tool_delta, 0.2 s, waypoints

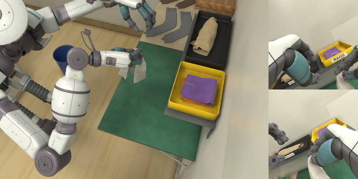R 3 701 668, 62 42 67, 77 -12 -63, 0, tips 20 51 153, 32 65 155, 6 64 154. L 25 622 736, 41 87 -29, -81 49 34, 41, tips 22 -27 153, 30 -88 154, 6 -89 155. Base. Camera 1918, -1 83 56, 100 1 0

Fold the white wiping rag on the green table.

R500499498500492494500t504528488i497481491m501493497 L494502508498506503499t500499500i500500500m500500500 B500500500
